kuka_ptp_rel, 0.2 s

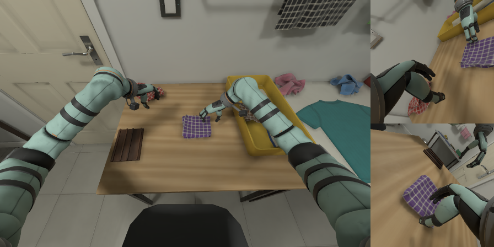R joints 50 33 -28 81 107 -98 -23, 529 -117 53, 0 0 -100, 4 100 0, 47, tips 13 10 105, 18 69 105, 3 69 105. L joints 48 44 -28 108 75 -84 40, 550 137 148, 11 -8 -99, -81 57 -14, 44, tips 12 -11 105, 18 -68 105, 3 -68 105. Torso joints 234. Base. Head 0 46. Camera 144 0 550, 59 0 -81, 0 -100 0

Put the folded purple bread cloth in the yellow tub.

R: PTP_REL {A1 -0.74, A2 -1.15, A3 -0.41, A4 -0.55, A5 -1.71, A6 1.25, A7 -0.96}
L: GRIP(45.2)
